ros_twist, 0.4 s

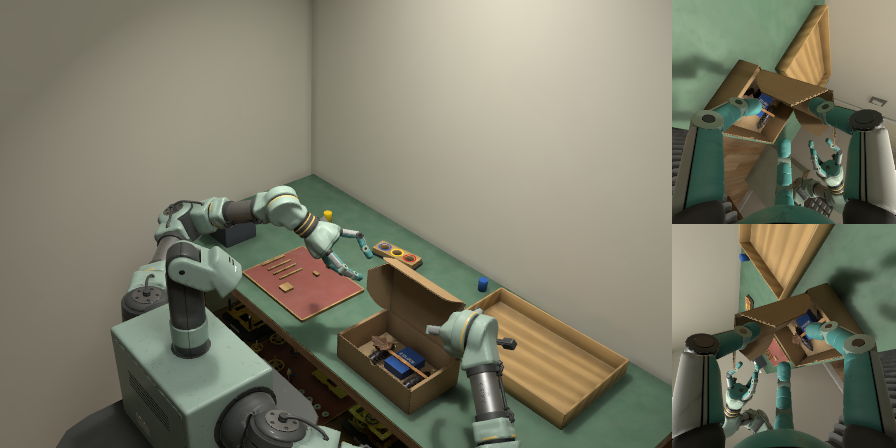R 552 -168 1014, 51 56 -65, -80 4 -60, 59, tips 0 -39 146, 32 19 147, -32 19 147. L 554 149 1012, 51 -57 -65, 80 3 60, 60, tips 0 40 147, 33 -19 146, -32 -19 147. Base. Camera -423 -902 2016, 56 65 -52, 77 -64 2

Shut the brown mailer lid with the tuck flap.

right_twist: {linear: {x: 0.010, y: -0.045, z: 0.053}, angular: {x: 0.04, y: 0.28, z: 0.06}}
right_gripper: {position: 0.072}
right_thumb: {thumb_x: 0.000, thumb_y: -0.016, thumb_z: 0.002}
right_index: {index_x: 0.012, index_y: 0.007, index_z: 0.000}
right_middle: {middle_x: -0.012, middle_y: 0.007, middle_z: 0.000}
left_twist: {linear: {x: 0.012, y: 0.046, z: 0.053}, angular: {x: -0.01, y: 0.30, z: -0.07}}
left_gripper: {position: 0.074}
left_thumb: {thumb_x: 0.000, thumb_y: 0.014, thumb_z: 0.000}
left_index: {index_x: 0.013, index_y: -0.007, index_z: 0.000}
left_middle: {middle_x: -0.013, middle_y: -0.007, middle_z: 0.000}
cmd_vel: {linear: {x: 0.000, y: 0.000}, angular: {z: 0.000}}
